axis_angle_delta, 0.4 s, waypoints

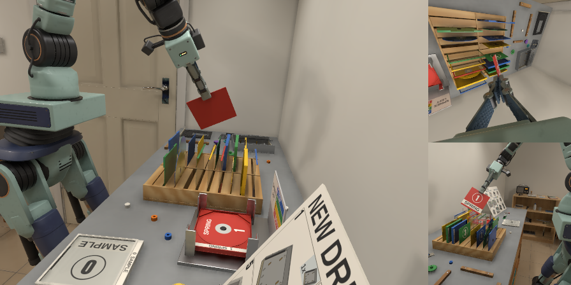R 507 -32 1100, 31 57 -76, -33 82 47, 0. Base. Camera 628 -742 1178, -11 95 -29, 99 14 7

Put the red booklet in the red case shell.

position: 1.1 -8.4 -2.3; rotation: 0.54 0.00 -0.84 39.5; gripper: 0.0
base: 0.0 0.0 0.0
